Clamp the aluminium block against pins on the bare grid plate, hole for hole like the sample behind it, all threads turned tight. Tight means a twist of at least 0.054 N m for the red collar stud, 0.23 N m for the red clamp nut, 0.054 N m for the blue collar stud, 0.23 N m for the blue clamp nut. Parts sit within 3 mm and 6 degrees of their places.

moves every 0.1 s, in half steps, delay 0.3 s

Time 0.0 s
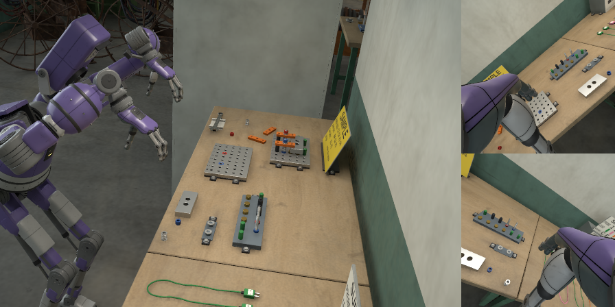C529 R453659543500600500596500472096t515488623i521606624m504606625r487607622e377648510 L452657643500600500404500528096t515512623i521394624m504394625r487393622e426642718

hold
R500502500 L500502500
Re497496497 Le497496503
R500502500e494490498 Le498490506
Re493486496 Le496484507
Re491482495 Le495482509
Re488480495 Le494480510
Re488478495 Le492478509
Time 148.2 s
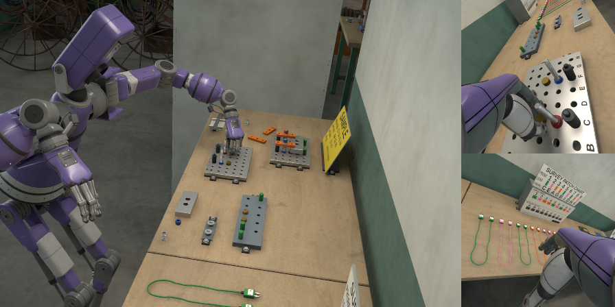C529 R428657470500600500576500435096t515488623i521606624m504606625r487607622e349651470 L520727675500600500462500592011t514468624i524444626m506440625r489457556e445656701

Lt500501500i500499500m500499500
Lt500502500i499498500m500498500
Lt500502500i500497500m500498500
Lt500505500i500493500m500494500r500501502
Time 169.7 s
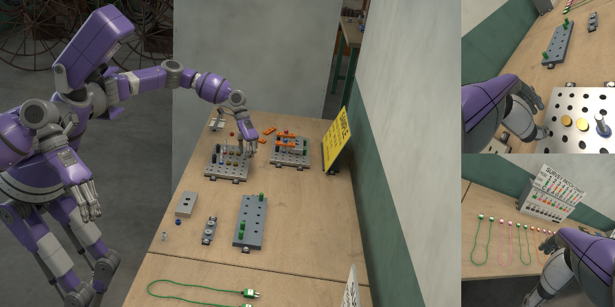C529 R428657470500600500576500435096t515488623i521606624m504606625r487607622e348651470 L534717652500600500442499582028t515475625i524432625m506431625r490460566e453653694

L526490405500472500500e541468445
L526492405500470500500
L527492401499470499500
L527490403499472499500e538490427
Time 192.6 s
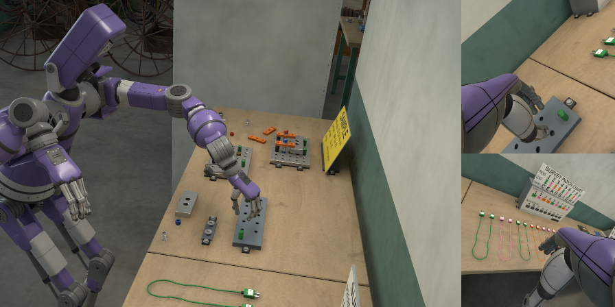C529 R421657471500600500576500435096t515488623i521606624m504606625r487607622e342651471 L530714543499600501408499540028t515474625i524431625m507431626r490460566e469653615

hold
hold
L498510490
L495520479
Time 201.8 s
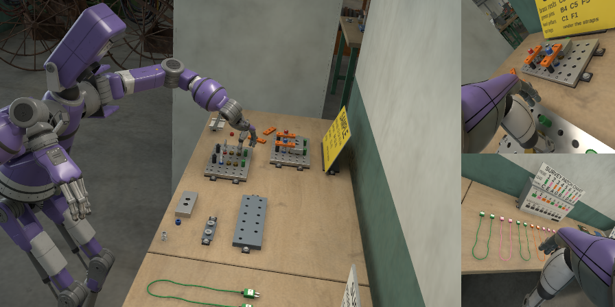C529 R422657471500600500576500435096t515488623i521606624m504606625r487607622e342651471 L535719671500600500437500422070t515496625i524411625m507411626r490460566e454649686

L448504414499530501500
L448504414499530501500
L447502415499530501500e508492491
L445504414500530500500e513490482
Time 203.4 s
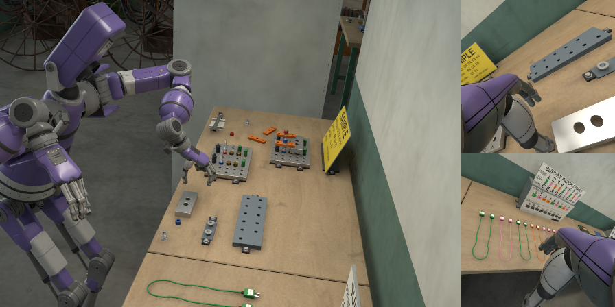C529 R421657471500600500576500435096t515488623i521606624m504606625r487607622e342650471 L488719597500600500400500501070t515496625i524410625m507411626r490460566e465645668

L497516497499502501500
L500502500
hold
hold
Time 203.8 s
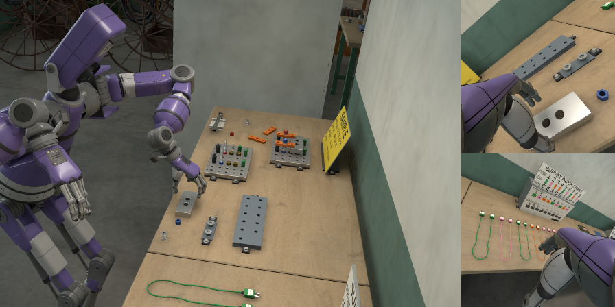C529 R421657471500600500576500435096t515488623i521606624m504606625r487607622e342651471 L482724586500600500401500513070t515496625i524410625m507411626r490460566e469647659

L501510490
L500520479
L500528482
L501530490499500499500
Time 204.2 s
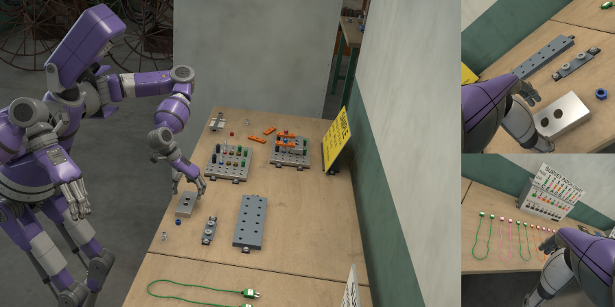C529 R421657471500600500576500435096t515488623i521606624m504606625r487607622e342651471 L482724586500600500401500514070t515496625i524410625m507411626r490460566e468647659

L500528497
L500520500
L500510500
hold
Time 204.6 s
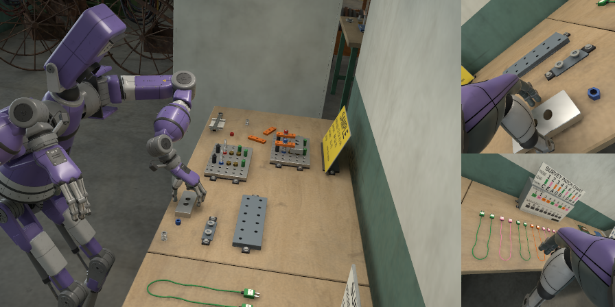C529 R421657471500600500576500435096t515488623i521606624m504606625r487607622e342651471 L482731583500600500401500514070t515496625i524410625m507411626r490460566e470652655

hold
Lt500499500i500503500m500503500
Lt500497500i500505500m500505500
Li500505500
Lt500497500i500505500m500505500
Lt500497500i500505500m500505500
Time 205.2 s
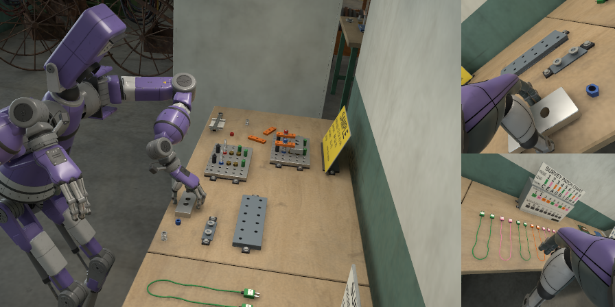C529 R421657471500600500576500435096t515488623i521606624m504606625r487607622e342651471 L482732583500600499401500514069t515495625i524411625m507412626r490460566e470653654

Lt500497500i500505500m500505500
Lt499497500i500505500m500506500
Lt499496500i500501500m500501500
Li500499500
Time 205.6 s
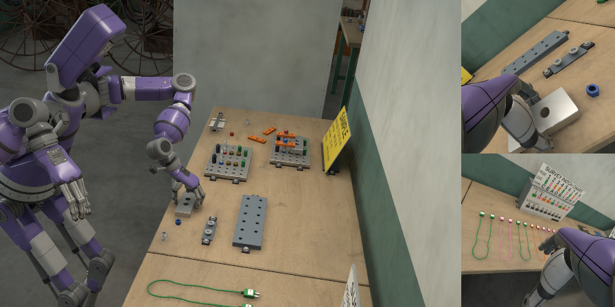C529 R421657471500600500576500435096t515488623i521606624m504606625r487607622e342651471 L482732583500600499401500514058t516491625i524419625m507419626r490460566e470653654

Lt500496500i499503500m500504499
Lt501482498i499510499m499511497r500500498
Lt502469493i498517497m499517495r500500497
L501496501t503465491i499518496m499518494
L502478504t503463490i499520496m499520494r500500497
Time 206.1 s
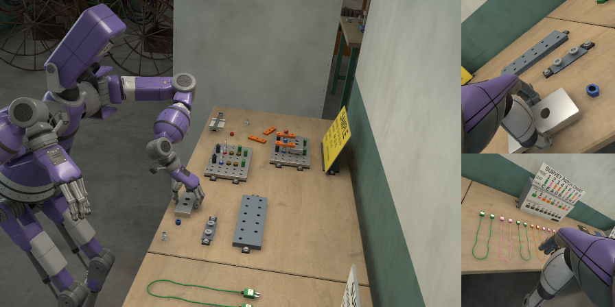C529 R421657471500600500576500435096t515488623i521606624m504606625r487607622e342651471 L482732583500600499401500514051t515488625i524422625m507422625r490460565e470653655

L506456511r500500497e494466516
L519446536
L533448562i498519496r500500497
L542456580
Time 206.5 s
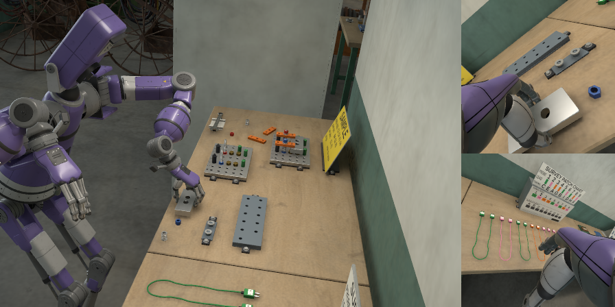C529 R422657471500600500576500435096t515488623i521606624m504606625r487607622e342651471 L482729584500600500401500514049t515487625i524423625m506423625r490460562e470652655

L546466587t502464490r500499497e454484588
L548470588e450488584
L548470585e449492575
L545472585r499499499e450500568
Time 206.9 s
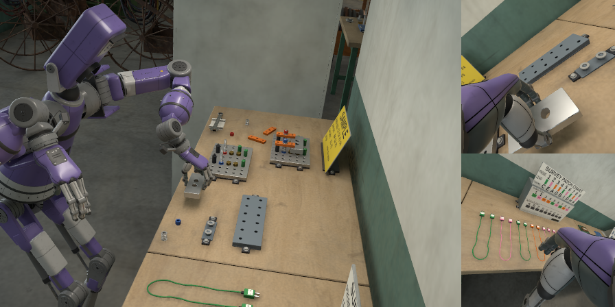C529 R422657471500600500576500435096t515488623i521606624m504606625r487607622e342651471 L490719598500600499401500514049t515487625i524423625m506423625r490460558e464645670

L545468585501500499500e448504561
Re497498500 L546468587e451504552
L546472584r500499499
L546470584
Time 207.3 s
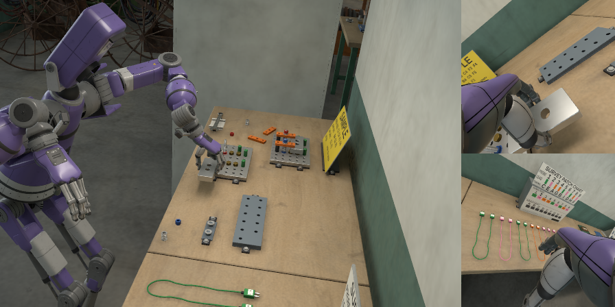C529 R422657471500600500576500435096t515488623i521606624m504606625r487607622e342650471 L501712619500600500401500514049t515487624i524423625m506423625r490458556e449644691

L546468584
L545470585
L546472587
L548482588
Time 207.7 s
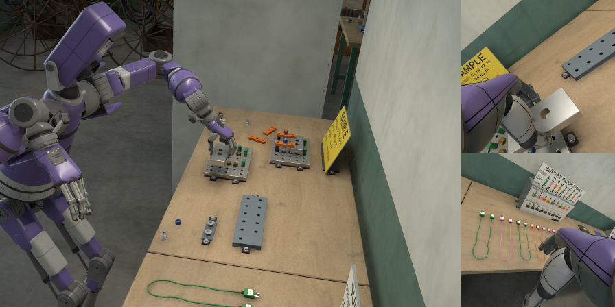C529 R422657471500600500576500435096t515488623i521606624m504606625r487607622e342650471 L510707636500600500401500514049t515487624i524423625m506423625r490457556e442645699

L543500581
L533530562
L522556538
L509562516
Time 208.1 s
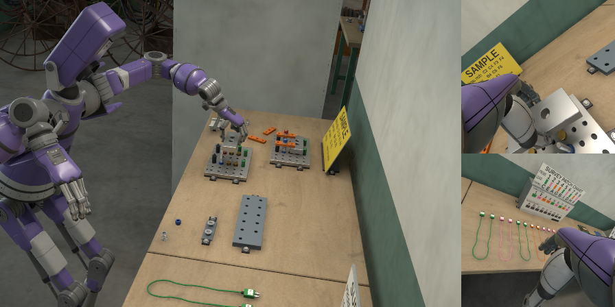C529 R421657471500600500576500435096t515488623i521606624m504606625r487607622e342650471 L521703655500600500401500514049t515487624i524423625m506423625r490457555e436648703

L502554504
L499530499
hold
hold
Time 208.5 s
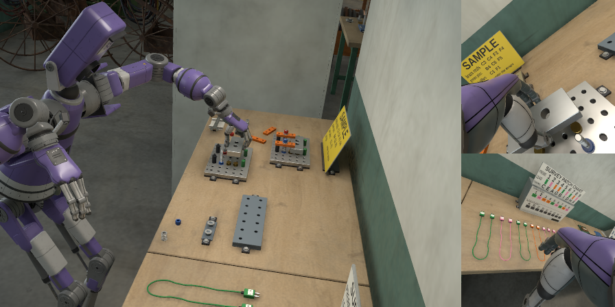C529 R422657471500600500576500435096t515488623i521606624m504606625r487607622e342650471 L525716662500600500401500514049t515487624i524423625m506423625r490457555e437650703

hold
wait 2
L501510499
L504522498t501463491m500519495
L503524500
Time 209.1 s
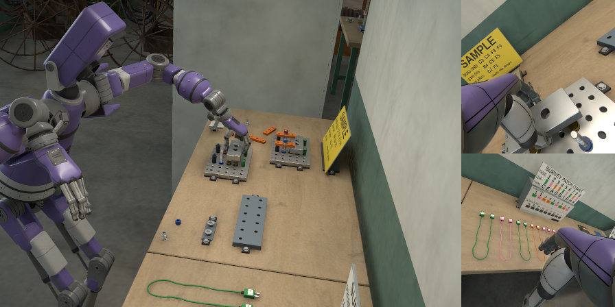C529 R422657471500600500576500435096t515488623i521606624m504606625r487607622e342650471 L525717662500600500401500514049t515487624i524423625m506423625r490457555e437651702

L503518500
L503512503
L503506503
L503500503
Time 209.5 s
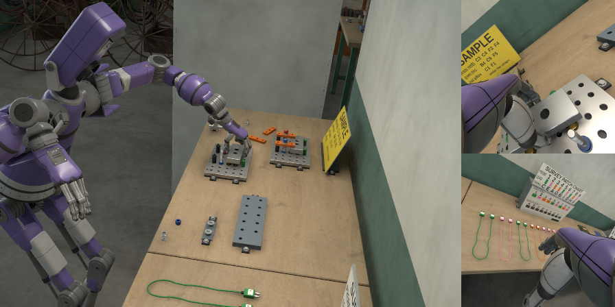C529 R422657471500600500576500435096t515488623i521606624m504606625r487607622e342650471 L525722662500600500401500514049t513487624i524424625m506423626r490457555e438651702

Lt504463490
hold
hold
hold
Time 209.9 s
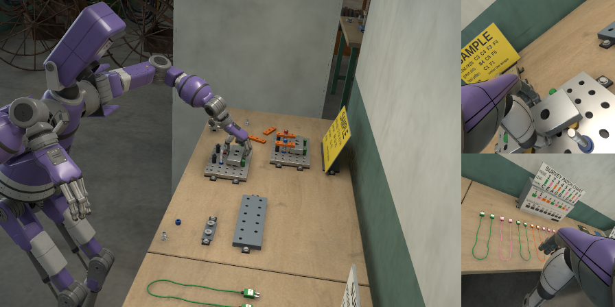C529 R421657471500600500576500435096t515488623i521606624m504606625r487607622e342650471 L526724663500600500401500514049t513488624i524424625m506424626r490457555e439652701

hold
hold
L500500500t502479496i499510498m500511497
Lt500498500i500501500m500501500
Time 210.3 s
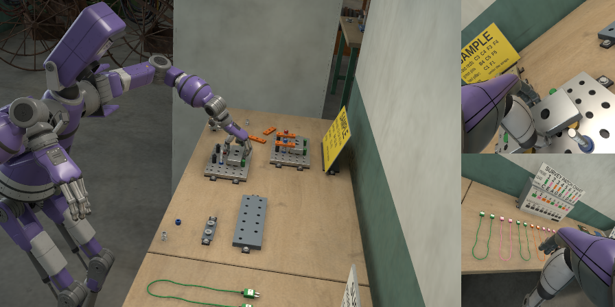C529 R421657471500600500576500435096t515488623i521606624m504606625r487607622e342650471 L526724663500600500401500514049t514487624i524424625m506423626r490457555e439652701

Lt500501500i500499500m500499500
Lt500501500i500498500m500498500
Lt500501500i500498500m500498500
Lt500501500i500497500m500497500
Lt500505500i500493500m500493500r500501503
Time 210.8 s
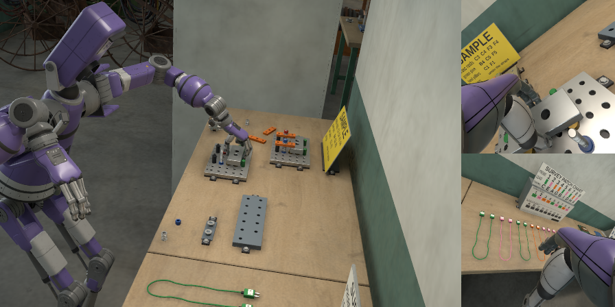C529 R421657471500600500576500435096t515488623i521606624m504606625r487607622e342650471 L526723663501600500401501514053t514491624i524423625m507422626r490457555e439652701

Lt501504500i500493500m500493500r500502506
Lt501502500r500502508
Lt501499500r500501506
Lm500499499r500500504
